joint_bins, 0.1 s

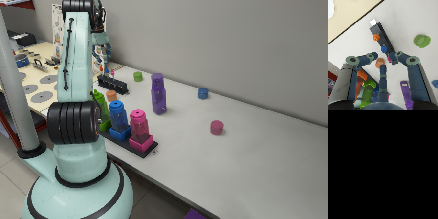R joints -44 45 56 -5 75 105, 459 438 168, -1 -1 -100, 49 -87 0, 30, tips 0 -23 147, 20 11 147, -20 11 147. Torso joints 276. Base. Camera -281 -507 671, 64 49 -59, 58 -81 -5

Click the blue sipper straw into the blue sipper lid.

128 129 127 128 128 128 54 128 128 128 128 128 128 128 128 128 128 128 128 128
